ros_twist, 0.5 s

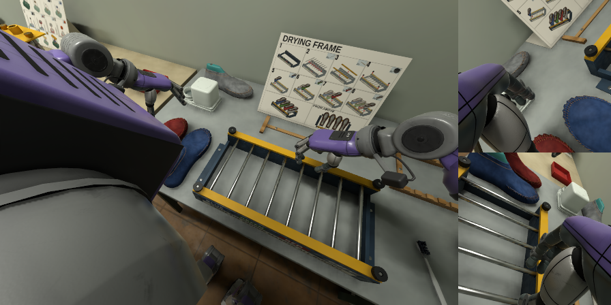R 432 18 145, 0 0 -100, 0 100 0, 34, tips 15 22 124, 24 71 125, 7 72 125, -10 40 66. L 302 452 173, 0 1 -100, -99 14 0, 96, tips 15 8 124, 21 -103 125, 4 -103 125, -13 -103 122. Base. Head 40 57. Camera 122 45 542, 41 35 -84, 65 -76 0

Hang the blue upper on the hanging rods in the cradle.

right_twist: {linear: {x: 0.000, y: 0.000, z: 0.000}, angular: {x: 0.00, y: 0.00, z: 0.00}}
right_gripper: {position: 0.035}
right_thumb: {thumb_x: 0.000, thumb_y: 0.000, thumb_z: 0.000}
right_index: {index_x: 0.000, index_y: 0.000, index_z: 0.000}
right_middle: {middle_x: 0.000, middle_y: 0.000, middle_z: 0.000}
right_ring: {ring_x: 0.000, ring_y: 0.000, ring_z: 0.000}
left_twist: {linear: {x: -0.028, y: -0.053, z: -0.032}, angular: {x: -0.01, y: -0.01, z: -0.74}}
left_gripper: {position: 0.095}
left_thumb: {thumb_x: 0.000, thumb_y: 0.000, thumb_z: 0.000}
left_index: {index_x: 0.000, index_y: 0.000, index_z: 0.000}
left_middle: {middle_x: 0.000, middle_y: 0.000, middle_z: 0.000}
left_ring: {ring_x: 0.000, ring_y: 0.000, ring_z: 0.000}
cmd_vel: {linear: {x: 0.000, y: 0.000}, angular: {z: 0.000}}
head: {pan: 0.00, tilt: 0.00}
